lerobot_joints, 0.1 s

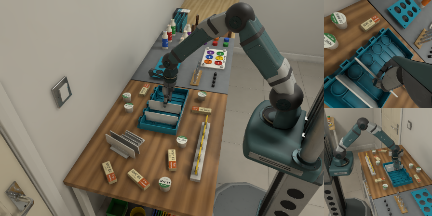R joints 1 35 103 42 75, 557 30 71, -15 58 -80, 20 -77 -60, 0, tips 17 47 121, 18 60 108, 6 44 74. Torso joints 667. Base. Camera 107 856 866, 37 -66 -65, -87 -49 -1
{"j1.pos": 0.7, "j2.pos": 35.2, "j3.pos": 103.1, "j4.pos": 41.5, "j5.pos": 74.9, "grip.pos": 0, "thumb_x.pos": 17.2, "thumb_y.pos": 46.7, "thumb_z.pos": 120.9, "index_x.pos": 18.3, "index_y.pos": 59.6, "index_z.pos": 108.4, "middle_x.pos": 6.4, "middle_y.pos": 43.7, "middle_z.pos": 74.1, "t1.pos": 666.6, "forward.pos": 0.0, "left.pos": 0.0, "turn_left.pos": 0.0}

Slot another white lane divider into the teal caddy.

{"j1.pos": 0.7, "j2.pos": 36.9, "j3.pos": 102.9, "j4.pos": 40.4, "j5.pos": 74.9, "grip.pos": 0, "thumb_x.pos": 18.0, "thumb_y.pos": 50.5, "thumb_z.pos": 119.2, "index_x.pos": 18.4, "index_y.pos": 58.6, "index_z.pos": 108.1, "middle_x.pos": 6.3, "middle_y.pos": 43.7, "middle_z.pos": 74.2, "t1.pos": 666.6, "forward.pos": -0.1, "left.pos": 0.0, "turn_left.pos": 0.0}
